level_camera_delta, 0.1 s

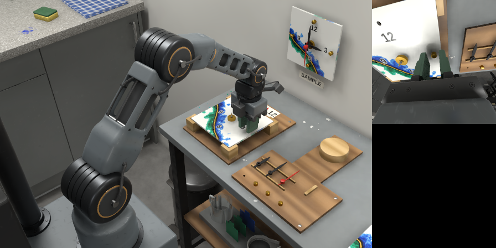R 132 825 998, 1 100 0, 61 0 -79, 23. Camera 1747, -4 63 78, 100 6 0

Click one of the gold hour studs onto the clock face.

R500512500500500500477
